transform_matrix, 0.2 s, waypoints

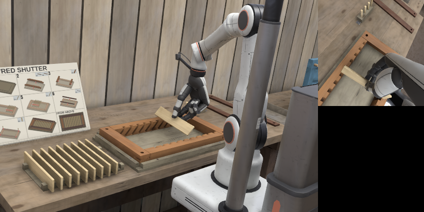R 485 -106 116, 5 62 -78, -1 -78 -62, 4, tips 22 53 176, 34 77 178, 9 78 178, -15 61 80, -31 59 73. Base. Camera -679 1062 725, 70 -63 -33, -64 -76 11
matrix: 0.999 -0.006 0.054 0.485 -0.038 -0.783 0.621 -0.106 0.039 -0.622 -0.782 0.116; gripper: 0.004; thumb: 0.022 0.053 0.176; index: 0.034 0.077 0.178; middle: 0.009 0.078 0.178; ring: -0.015 0.061 0.080; little: -0.031 0.059 0.073
base: 0.000 0.000 0.000

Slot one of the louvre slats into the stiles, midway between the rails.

matrix: 0.998 -0.007 0.066 0.488 -0.048 -0.766 0.641 -0.137 0.046 -0.642 -0.765 0.109; gripper: 0.000; thumb: 0.023 0.062 0.174; index: 0.033 0.073 0.176; middle: 0.008 0.073 0.176; ring: -0.015 0.061 0.079; little: -0.030 0.059 0.073
